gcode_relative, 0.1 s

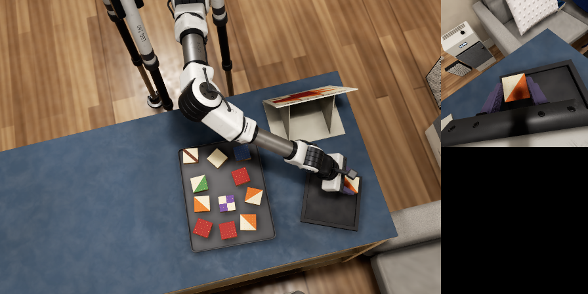R 908 104 48, 46 45 -76, 69 -73 -1, 49. Base. Camera 1032 -360 1433, -32 14 -94, 58 81 -7

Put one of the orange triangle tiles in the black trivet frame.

G91 G1 X-0.2 Y0.2 Z-3.4 A0.0 B0.0 C0.0 S37.6
